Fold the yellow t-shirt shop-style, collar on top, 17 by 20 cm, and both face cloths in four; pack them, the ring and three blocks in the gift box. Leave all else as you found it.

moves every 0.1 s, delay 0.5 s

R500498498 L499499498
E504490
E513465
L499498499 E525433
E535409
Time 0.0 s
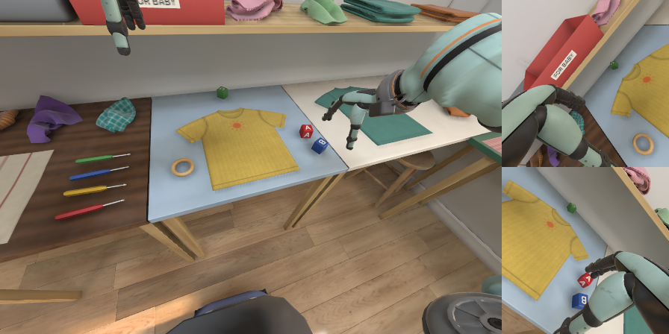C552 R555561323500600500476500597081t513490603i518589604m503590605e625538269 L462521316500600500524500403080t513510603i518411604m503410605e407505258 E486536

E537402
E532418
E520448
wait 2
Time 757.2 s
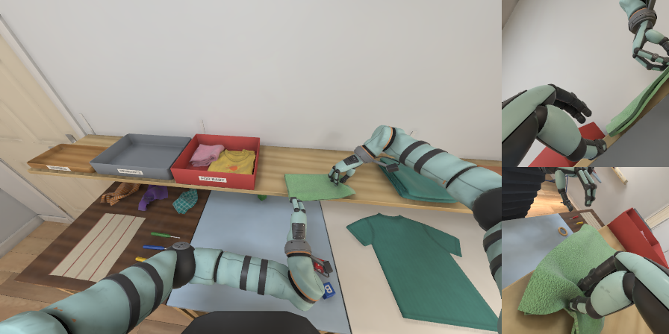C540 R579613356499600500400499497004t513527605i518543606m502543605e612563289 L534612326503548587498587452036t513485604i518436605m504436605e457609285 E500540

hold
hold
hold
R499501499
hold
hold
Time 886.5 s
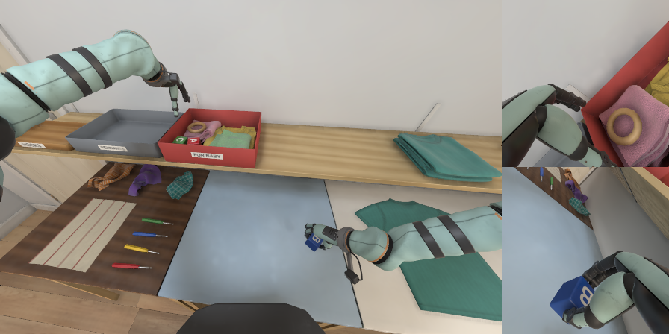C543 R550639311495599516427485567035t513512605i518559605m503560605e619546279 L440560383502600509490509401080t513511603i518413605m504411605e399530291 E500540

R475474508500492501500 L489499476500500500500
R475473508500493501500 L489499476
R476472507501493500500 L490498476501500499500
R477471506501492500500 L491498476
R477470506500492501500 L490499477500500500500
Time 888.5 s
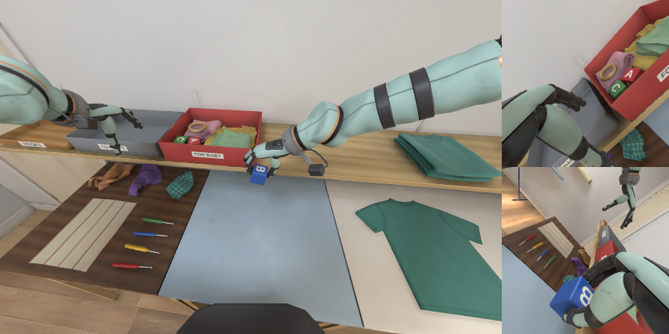C543 R504577328481598511404480517035t513512605i518559605m503560605e585501285 L421563338502599517490517402080t513511603i518413605m504411605e372528248 E500540

R490483526501499501500 L499515491
R493487521501499500500 L500512494
R495490515501499500500 L501508496
R498495507 L501503497
hold
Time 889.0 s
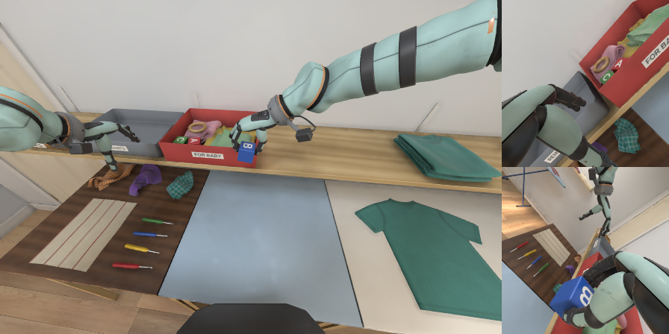C543 R495564337481598510403479511035t513512605i518559605m503560605e576499288 L419570332502598518489518402080t513511603i518413605m504411605e371528241 E500540

hold
hold
hold
R502498499 L502498499
hold
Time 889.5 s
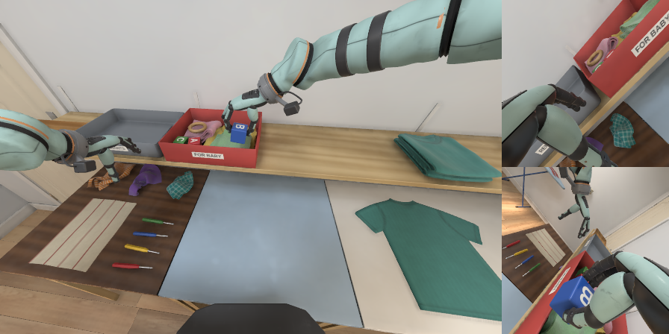C543 R492559346480597511403479509035t513512605i518559605m503560605e571501290 L418576330502598518489518402080t513511603i518413605m504411605e370529239 E500540

hold
hold
Re504505503
Re510512507
Re513516509 L502498499
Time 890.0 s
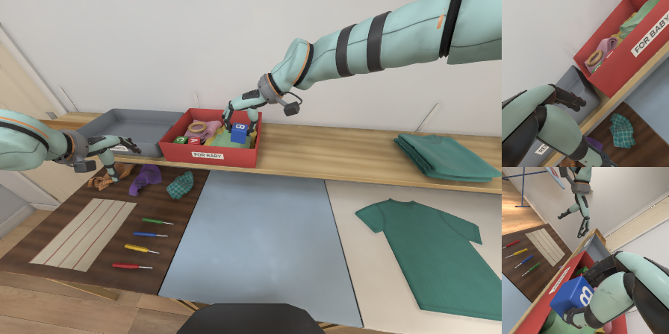C543 R492559346480597511403479509035t513512605i518559605m503560605e571501290 L418576330502598517489518402080t513511603i518413605m504411605e370529240 E500540

Re515519509
Re512520510
R499499500e506517509
R494498501e498512508
R488498503
R482499506500500500500
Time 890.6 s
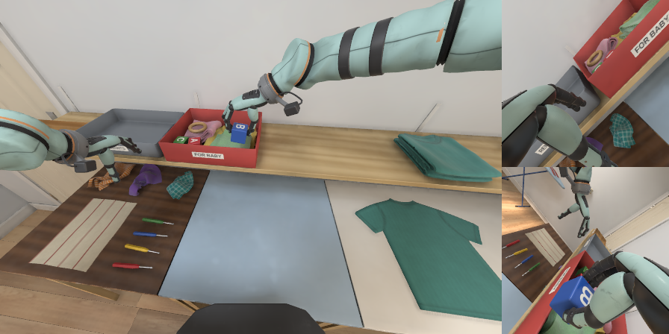C543 R492559346480597511403479509035t513512605i518559605m503560605e575505292 L418576330502598517489518402080t513511603i518413605m504411605e370529240 E500540

R477500508
R475500509500500500500
R474501508500501499500
R473501506500501499500
R473501505
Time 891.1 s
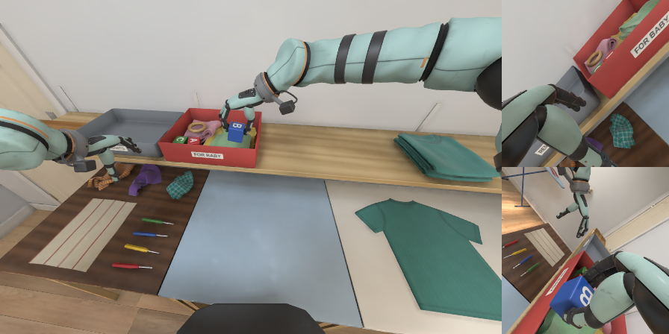C543 R489559347480597511403479509035t513512605i518559605m503560605e576512296 L418575329502598517489518402080t513511603i518413605m504411605e370529240 E500540

R473501504500500499500
R472502503500501498500
R472502503500501498500
R473503503500501498500
R476504503500501498500
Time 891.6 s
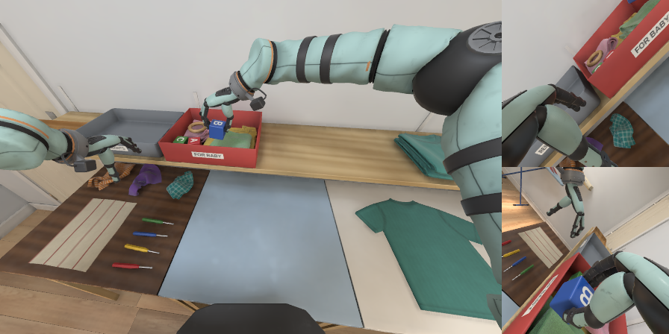C543 R473560352482598510402481510035t513512605i518559605m503560605e557516301 L419575329502598517489518402080t513511603i518413605m504411605e370529240 E500540

R481505502500501498500
R487505500500501497500
R493503499500500498500
R498500499500500499500
hold
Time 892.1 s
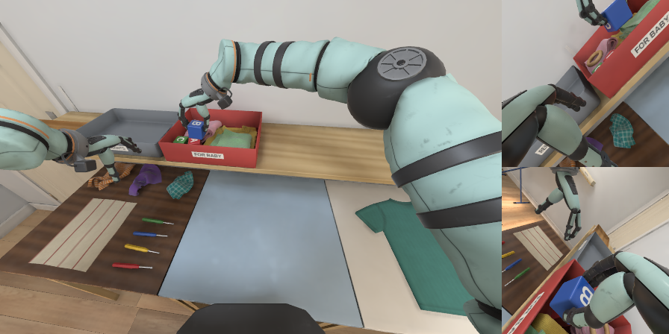C543 R458563355487599508402486511035t513512605i518559605m503560605e538522300 L419575329502598517489518402080t513511603i518413605m504411605e371529240 E500540

hold
hold
hold
hold
R502498497
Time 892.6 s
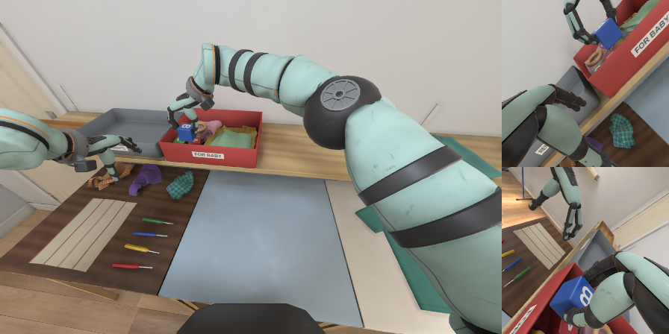C543 R452565356490599507401490512035t513512605i518559605m503560605e529526299 L419575329502598517489518402080t513511603i518413605m504411605e371529240 E500540

hold
R502498497
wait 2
R502499498
R501501499
R501503500500500499500
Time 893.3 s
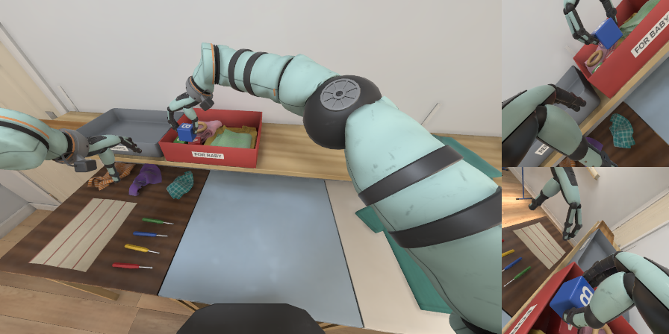C543 R452565355490599507401490512035t513512605i518559605m503560605e530526299 L419575329502598517489518402080t513511603i518413605m504411605e371529240 E500540

R501503499
R501503499500500499500
R501504499
R501504498
R501505497t503521496i500488497m501492497
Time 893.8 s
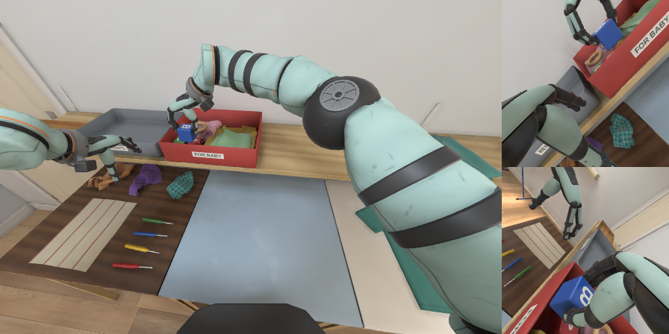C543 R452566356491599507401490512035t513512605i518559605m503560605e529527299 L419575329502598517489518402080t513511603i518413605m504411605e371529240 E500540

R502498498
hold
hold
hold
hold
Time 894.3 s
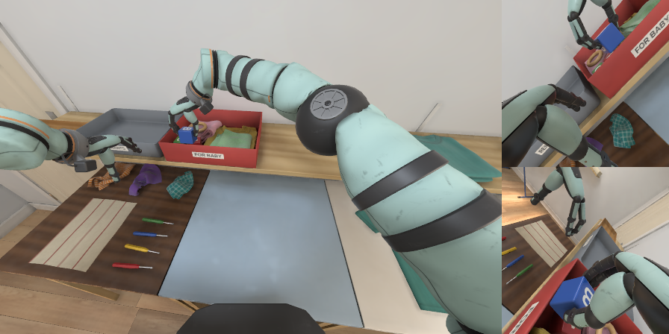C543 R452568356492599507401491512035t511513605i518559605m503561606e528529299 L419575329502598518489518402080t513511603i518413605m504411605e371529240 E500540

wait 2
R502499498502500499500
R502499500504500499500
R502499501504500500500
R502500499503500499500
R502502498
R502503498
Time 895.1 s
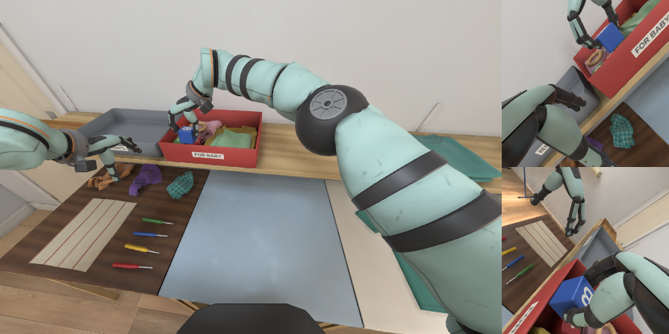C543 R452568356493599508401492511035t513512605i518559605m504560605e528528298 L419575329502598517489518402080t513511603i518413605m504411605e371529240 E500540

R502503498501500499500
R502503498
R501503498
R502504498
R502504497
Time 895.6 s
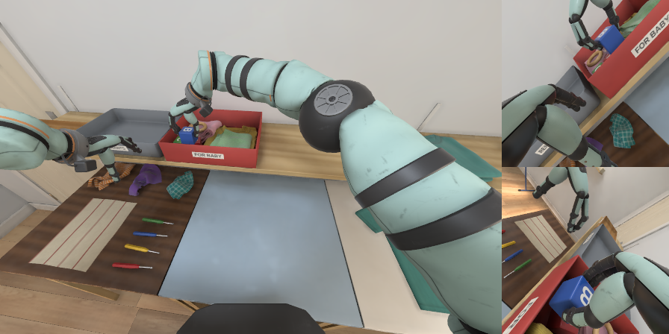C543 R452569357494599512401493511035t514512605i518559605m504560605e529527299 L419575329502598517489518402080t513511603i518413605m504411605e371529240 E500540

R502503497
R502502498
R502503498
R501503497
R501503498
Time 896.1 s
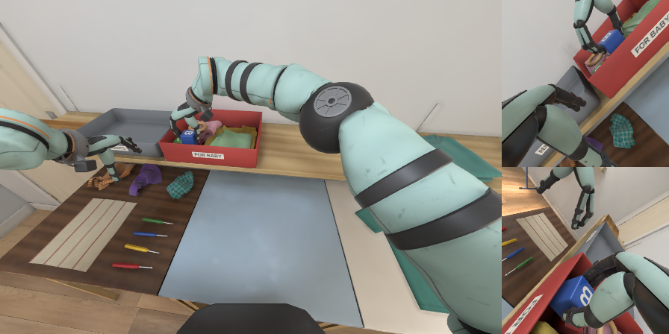C543 R452572357495599513401494511035t514512605i518559605m504560605e529528299 L419575329502598517489518402080t513511603i518413605m504411605e371529240 E500540

R502503498
R502503498
R502504498
R502498499
hold
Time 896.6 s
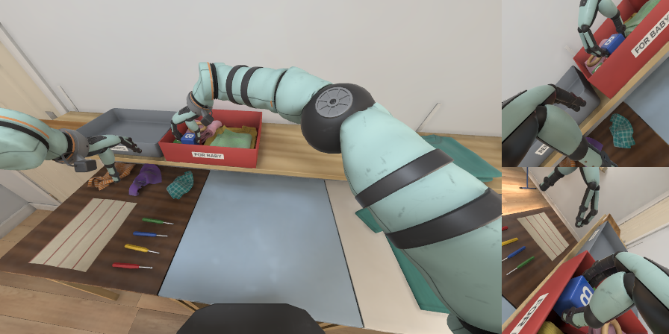C543 R452574357495599513401494511035t514512605i518559605m504560605e530529300 L419575329502598517489518402080t513511603i518413605m504411605e371529240 E500540

R501498499
hold
hold
hold
R502497498498499501500
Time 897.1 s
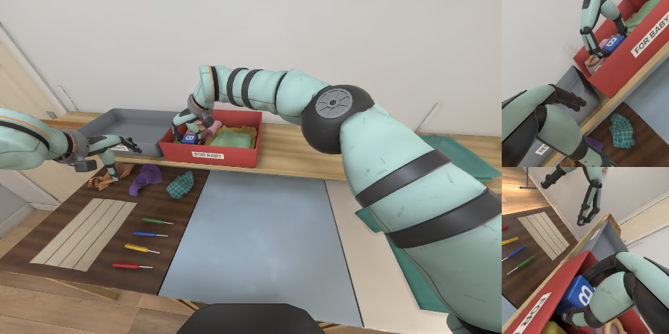C543 R452575357495599513401494511035t514512605i518559605m504560605e530529300 L419575330502598518489518402080t513511603i518413605m504411605e371529240 E500540

R502495498497499502500
R503496498497499503500
R503496498496500503500
R503497498496500503500
R503498498496500502500
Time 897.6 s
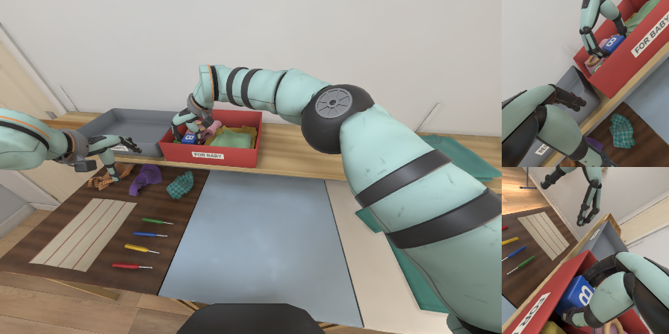C543 R452575357495599513401494511035t514512605i518559605m504560605e530529300 L419575329502598518489518402080t513511603i518413605m504411605e371529240 E500540

R503498498496500502500
R502499497497500502500
R502499497
R502498498499500501500
hold
